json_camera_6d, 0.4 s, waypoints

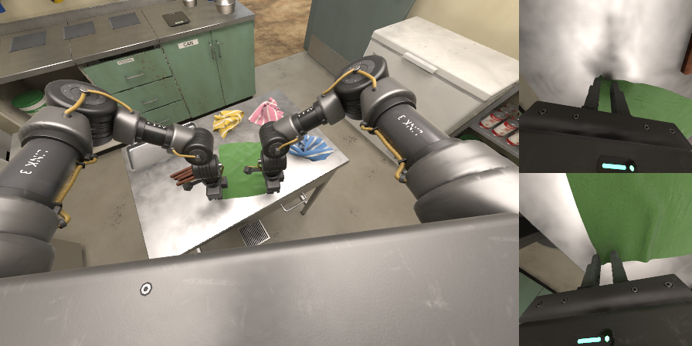R 43 63 747, 0 50 87, -13 -86 49, 19. L -160 85 735, 0 50 87, -12 -86 49, 19. Base. Head -7 60. Camera 1534, 0 -50 -87
{"right": {"position": [0.043, 0.063, 0.747], "rotation": [-0.992, 0.111, -0.061, -0.126, -0.860, 0.494], "gripper": 0.019}, "left": {"position": [-0.160, 0.085, 0.735], "rotation": [-0.993, 0.104, -0.056, -0.118, -0.862, 0.493], "gripper": 0.019}, "base": [0.000, 0.000, 0.000], "head": [-0.122, 1.050]}

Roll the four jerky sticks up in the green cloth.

{"right": {"position": [0.045, 0.064, 0.737], "rotation": [-0.992, 0.111, -0.059, -0.125, -0.860, 0.495], "gripper": 0.028}, "left": {"position": [-0.160, 0.085, 0.724], "rotation": [-0.993, 0.103, -0.056, -0.118, -0.862, 0.494], "gripper": 0.028}, "base": [0.000, 0.000, 0.000], "head": [-0.121, 1.050]}
